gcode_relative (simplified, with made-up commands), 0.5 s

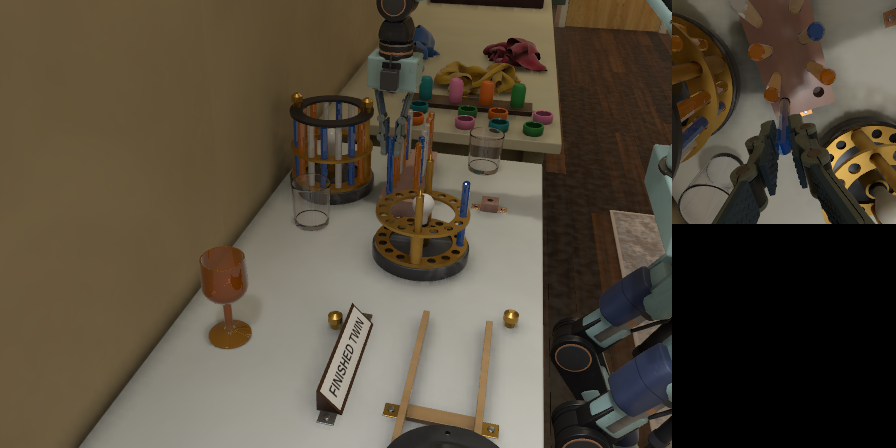R 583 -68 149, 0 0 -100, -100 5 0, 12. Base. Camera 371 1114 669, 23 -83 -51, -96 -27 0

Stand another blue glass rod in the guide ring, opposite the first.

G91 G1 X-8.6 Y72.3 Z73.8 A0.1 B-0.2 C1.8 S0.0
